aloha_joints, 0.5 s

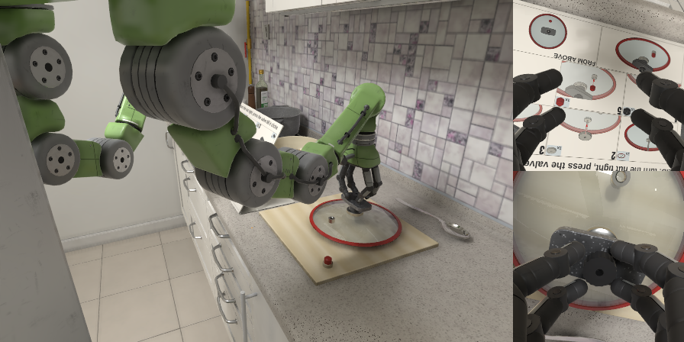R joints 8 30 25 59 119 149 40, 617 -267 1002, 1 0 -100, 31 95 1, 20, tips 19 -18 147, 18 18 147, -18 18 146, -18 -18 147. L joints 14 -7 64 81 136 150 3, 553 243 1133, 44 -18 -88, 36 93 0, 60, tips 18 38 146, 18 -38 146, -18 -38 146, -18 38 146. Torso joints 792. Base. Camera -212 -498 1429, 76 52 -39, 55 -84 -3
[0.245, -0.124, 1.123, 1.419, 2.372, 2.619, 0.061, 0.47, 0.018, 0.038, 0.146, 0.018, -0.038, 0.146, -0.018, -0.038, 0.146, -0.018, 0.038, 0.146, 0.132, 0.526, 0.437, 1.022, 2.082, 2.602, 0.691, 0.16, 0.019, -0.018, 0.147, 0.018, 0.018, 0.147, -0.018, 0.018, 0.146, -0.018, -0.018, 0.147, 0.792, 0.000, 0.000, 0.000]

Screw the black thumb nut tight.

[0.245, -0.124, 1.123, 1.419, 2.372, 2.619, 0.061, 0.48, 0.018, 0.038, 0.146, 0.018, -0.038, 0.146, -0.018, -0.038, 0.146, -0.018, 0.038, 0.146, 0.130, 0.459, 0.621, 0.857, 2.154, 2.507, -0.331, 0.16, 0.018, -0.018, 0.147, 0.018, 0.018, 0.147, -0.018, 0.018, 0.146, -0.018, -0.018, 0.147, 0.792, 0.000, 0.000, 0.000]
